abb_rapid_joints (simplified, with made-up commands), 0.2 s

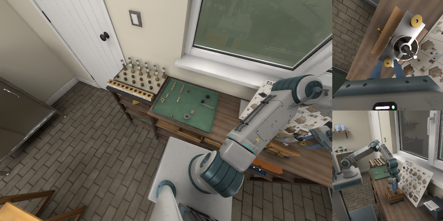R joints 21 65 -65 83 61 70 144, 397 -495 133, 1 -1 -100, 84 55 1, 33. Torso joints 540. Base. Camera -14 173 754, 47 18 -87, 35 -94 0
MoveAbsJ [20.6,65.1,-64.7,82.8,61.1,70.3,143.8], v10, fine, tool0;
g_MoveTo 33.0;
Set_torso [539.9];
Set_base [0.0,0.0,0.0];

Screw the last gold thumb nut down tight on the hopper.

MoveAbsJ [20.9,64.4,-63.8,82.9,60.2,69.8,138.1], v20, fine, tool0;
g_MoveTo 39.0;
Set_base [0.0,-0.1,0.0];
